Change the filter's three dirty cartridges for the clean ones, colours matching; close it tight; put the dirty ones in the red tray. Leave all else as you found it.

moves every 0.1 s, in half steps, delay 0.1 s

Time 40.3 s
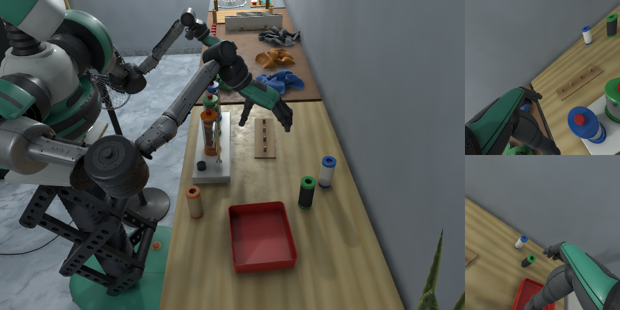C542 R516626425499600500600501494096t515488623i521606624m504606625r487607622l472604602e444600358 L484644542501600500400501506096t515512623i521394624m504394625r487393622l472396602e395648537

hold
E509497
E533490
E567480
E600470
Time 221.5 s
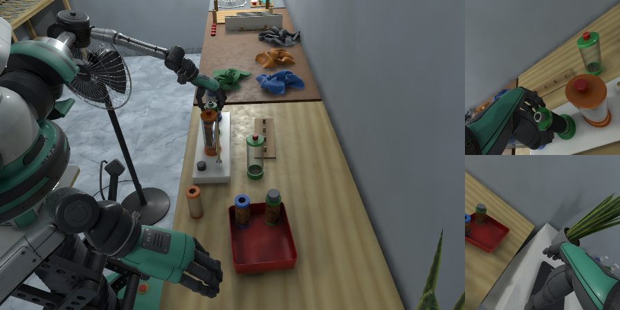C542 R474626319499600500600501500096t515488623i521606624m504606625r487607622l472604602e394596256 L475661502500600500401500486050t515485624i521419626m504421626r488424622l472422610e370589510

Lt500502500l500496499
L500492500t500498500i500502500m500502500r500501500l500499500
L500468500
L504444497l500501500e494502499
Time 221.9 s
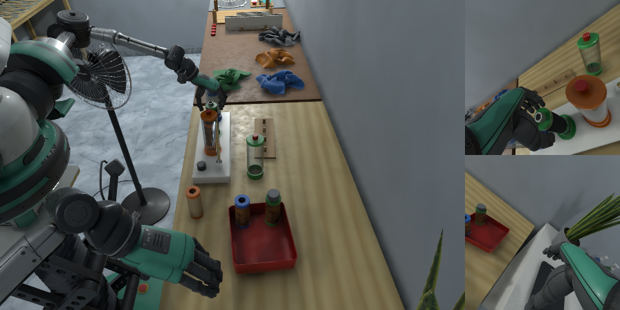C542 R474626319499600500600501500096t515488623i521606624m504606625r487607622l472604602e394596256 L475660502500600500401500486055t515488624i521418626m504418626r488418622l473416609e370589510

L523434489
L545436475
L561450452
L569462431
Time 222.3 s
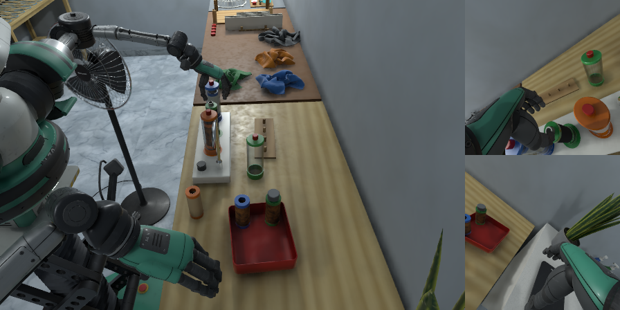C542 R473626319499600500600501500096t515488623i521606624m504606625r487607622l472604602e394596256 L481647498500600500401500486052t515487624i521419626m504420626r488419622l473417609e373590510

L569474418
L563482411
L556488407
L553492404e582514478
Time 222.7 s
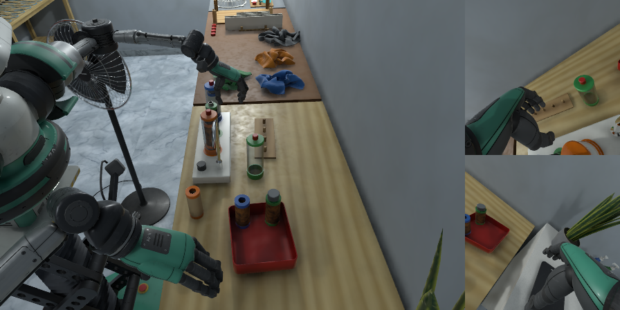C542 R474626319499600500600501500096t515488623i521606624m504606625r487607622l472604602e394596256 L495642480499600500401499486052t515487624i521419626m504420626r488419622l473417609e390595509

L552498403e580514472
L552500403
L546506400501502498500
L544508399
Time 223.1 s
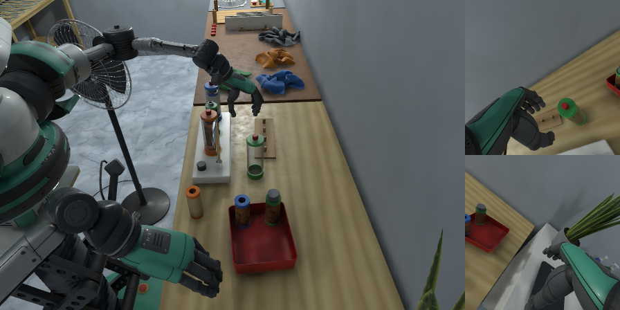C542 R474626319499600500600501500096t515488623i521606624m504606625r487607622l472604602e394596256 L506641460499600500401499486052t515487624i521419626m504420626r488419622l473417609e408599503

L542512400
L540514399
L536518398e568508437
L533520396
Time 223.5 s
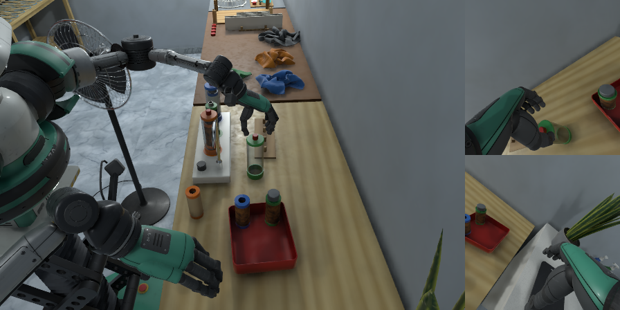C542 R474626319499600500600501500096t515488623i521606624m504606625r487607622l472604602e394596256 L515644438500600500401500487052t515487624i521419626m504420626r488419622l473417609e423603492

L530524397
L527530400
L521536401
L515538405e537514429
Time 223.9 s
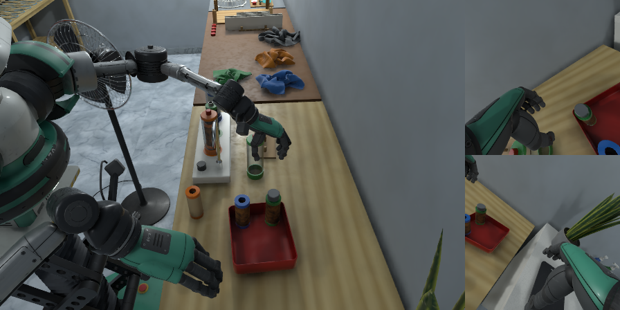C542 R474626319499600500600501500096t515488623i521606624m504606625r487607622l472604602e394596256 L521650417499600500401499487052t515487624i521419626m504420626r488419622l473417609e436606477

L506540419e527512440
L501534438
L498520468
hold
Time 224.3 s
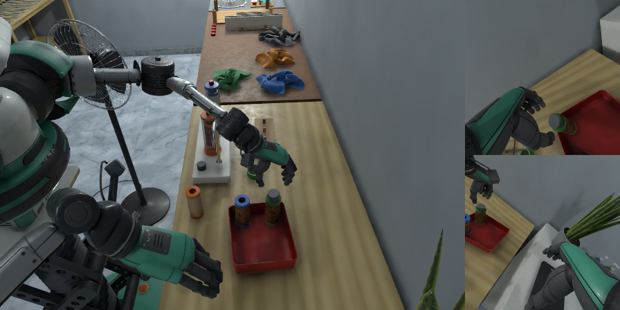C542 R474626319499600500600501500096t515488623i521606624m504606625r487607622l472604602e394596256 L523658400500600500401500487052t515487624i521419626m504420626r488419622l473417609e442609463

hold
L499500502
L500504500
L501522498
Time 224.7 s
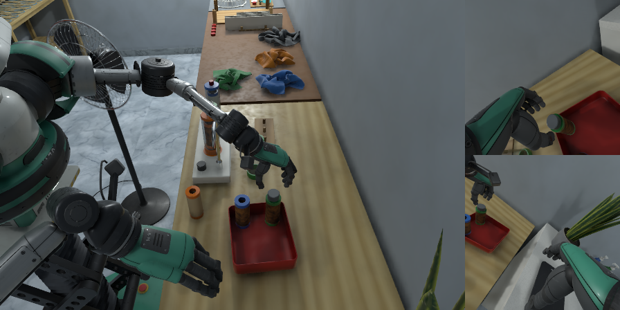C542 R474626319499600500600501500096t515488623i521606624m504606625r487607622l472604602e394596256 L523658401500600500401500487052t515487624i521419626m504420626r488419622l473417609e442609463

L501538498t500497500i500503500m500504500r500504500l500503500
L500544500t500495500i500505500m500506500r500505500l500505500
L501538503i500505500r500505500l500505500
L500522500t500499500i500501500m500501500
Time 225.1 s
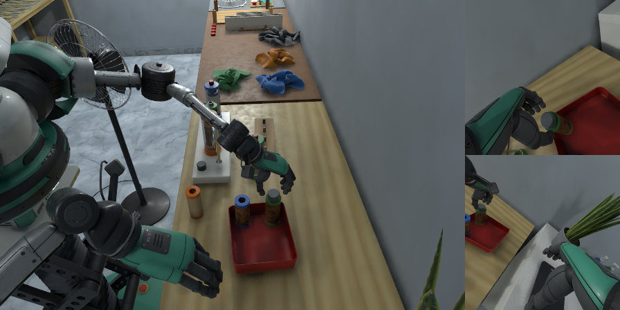C542 R474626319499600500600501500096t515488623i521606624m504606625r487607622l472604602e394596256 L523666401500600500401500487045t515484624i521423626m504424626r488423622l473421609e442612462

Lt500495499i500503499m500502499
Lt500498500i500502500m500501500
Lt500497500i500503500m500502500r500506500l500506500
Lt500494500i500505500m500503500r500507500l500507500
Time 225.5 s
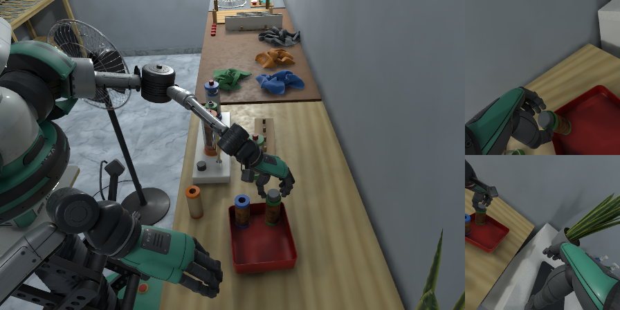C542 R474626319499600500600501500096t515488623i521606624m504606625r487607622l472604602e394596256 L523668400500600500401500487039t515480624i521426625m504426625r488425622l473423609e442613462

Lt500496500m500505500r500505500l500504500
Lt500496500i500505500m500505500r500506500l500505500
Lt500497500i500505500m500505500l500505500
Lt500496500i500505500m500505500
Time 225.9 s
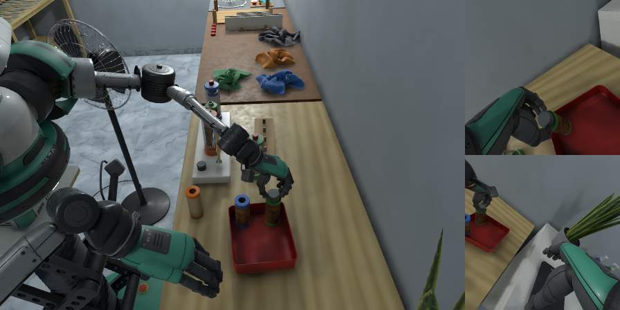C542 R474626319499600500600501500096t515488623i521606624m504606625r487607622l472604602e394596256 L523668401500600500401500487030t515476624i521431625m504431625r488433622l472430609e442613462

L500500500t500499500i500501500m500501500r500503500l500503500
Lt500494498i500502499l500502500
Lt501490498i500503499m500501499
Lt501491498
Li500506499m500504499r500501500l500501500
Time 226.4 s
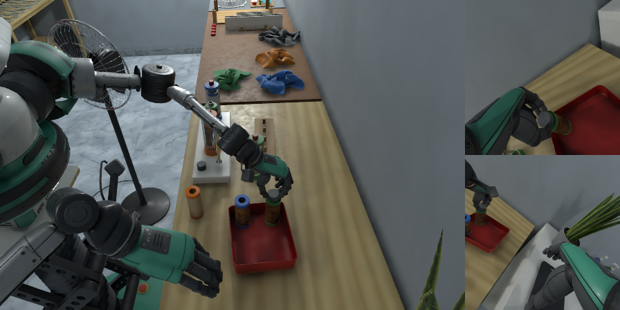C542 R474626319499600500600501500096t515488623i521606624m504606625r487607622l472604602e394596256 L523668401500600500401500487028t515475624i521432625m504432626r488437622l472435609e442613462

hold
Lt500493499l500501500
L499492502
L497468507
L492442521
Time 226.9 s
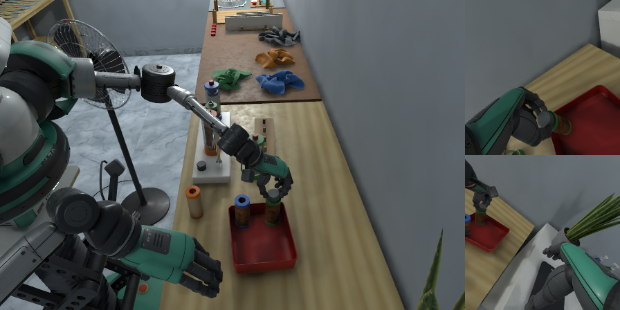C542 R474626319499600500600501500096t515488623i521606624m504606625r487607622l472604602e394596256 L523667401500600500401500487027t515475624i521433625m504433626r488438622l472436609e442613462

L478432549e485468553
L468434576e470468576
L462444593e456474585
L459452598e448478584
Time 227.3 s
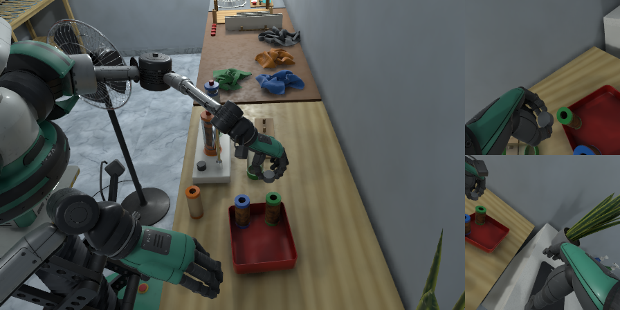C542 R474626319499600500600501500096t515488623i521606624m504606625r487607622l472604602e394596256 L519655410500600500401500487027t515475624i521433625m504433625r488438622l472436609e438608472

L457460602e440480582
L456466601t501491498i499504499e434480577
L455472603
L456474605
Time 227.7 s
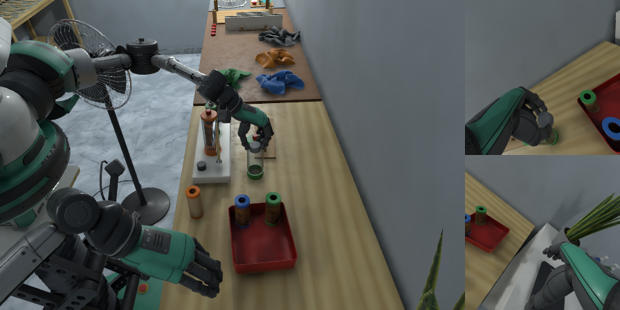C542 R474626319499600500600501500096t515488623i521606624m504606625r487607622l472604602e394596256 L510646431501600500401501487027t515475624i521433625m504433625r488438622l472436609e426604489

L455480607
L456480605
L456484605
L456490605
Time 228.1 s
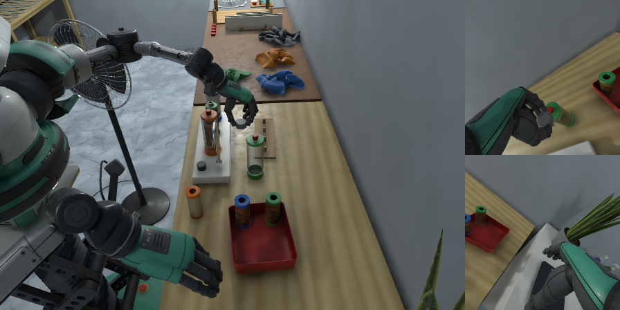C542 R474626319499600500600501500096t515488623i521606624m504606625r487607622l472604602e394595256 L501641453501600500401501487027t515475624i521432625m503433626r488438622l472436609e409600502

L454494604
L456498605
L456504605
L456510605499500502500
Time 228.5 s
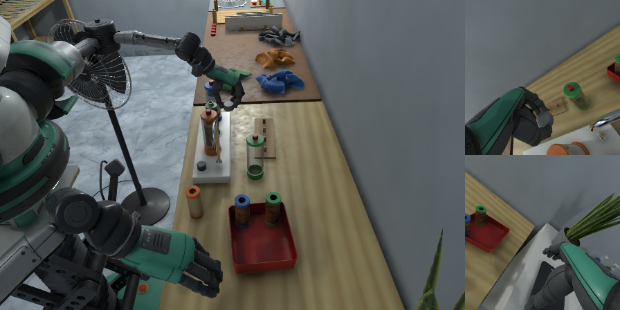C542 R474626319499600500600501500096t515488623i521606624m504606625r487607622l472604602e394595256 L491640475501600500401501487027t515475624i521432625m503433626r488438622l472436609e390595509

L455518603
L456524599e441486502
L463530585
L474530563
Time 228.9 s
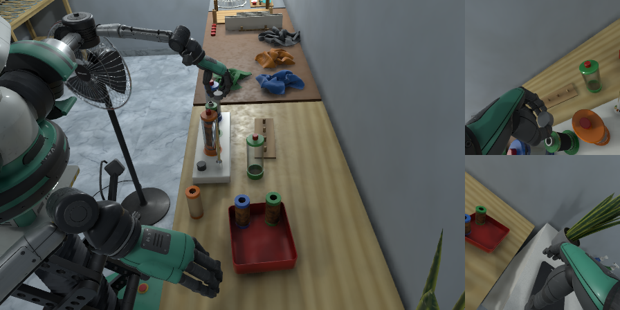C542 R474626319499600500600501500096t515488623i521606624m504606625r487607622l472604602e394596256 L482643497500600500401500487027t515475624i521432625m503433626r488438622l472436609e374590510

L486520533
hold
L500500500
hold
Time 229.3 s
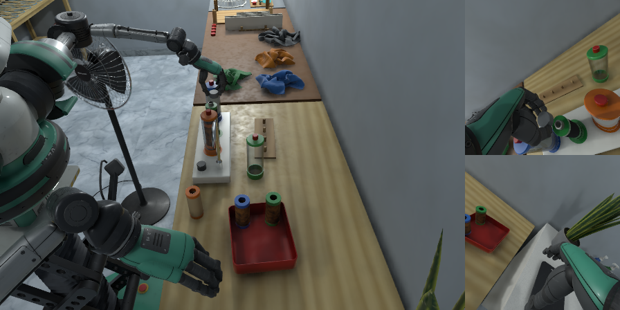C542 R474626319499600500600501500096t515488623i521606624m504606625r487607622l472604602e394596256 L478647506500600500401500487027t515475624i521432625m503433626r488438622l472436609e370590510

L497500496504500497500
L489504486516500490500
L480508473527500482500
L475510464531500477500
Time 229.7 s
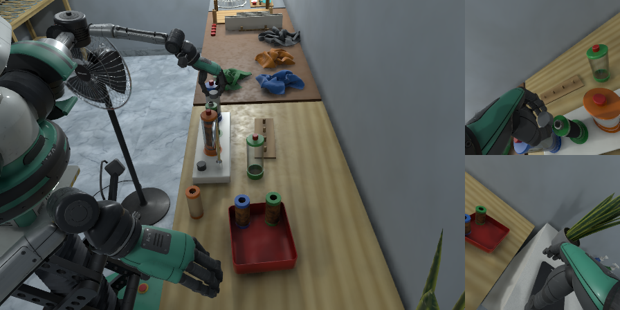C542 R474626319499600500600501500096t515488623i521606624m504606625r487607622l472604602e394596256 L477648505503600505401503487027t515475624i521432625m503433626r488438622l472436609e368589510

L477510464528500478500
L488510479518500486500
L498510495
L504508506
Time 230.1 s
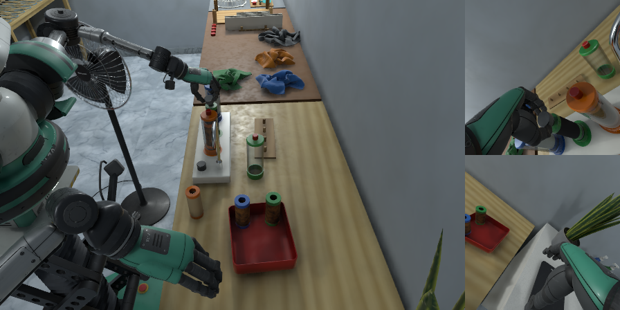C542 R473626319499600500600501500096t515488623i521606624m504606625r487607622l472604602e394596256 L474650499517596523403520489027t515475624i521432625m503433626r488438622l472436609e363587509

L506504510
L506500510
L505500509497500501500
L505500509486500511500
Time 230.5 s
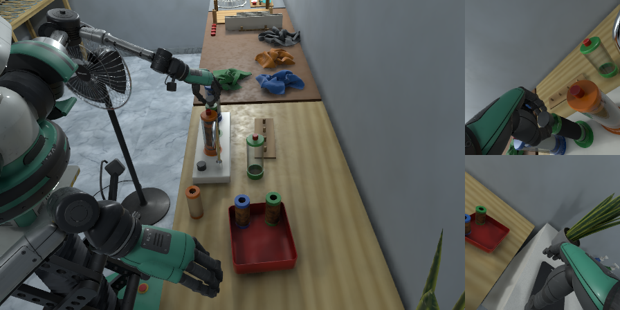C542 R474626319499600500600501500096t515488623i521606624m504606625r487607622l472604602e394596256 L475651501517596524403520489027t515475624i521432625m503433626r488438622l472436609e364587509

L506500510475500519500
L507500508472500522500
L505502504473500518500
L502502501481500511500
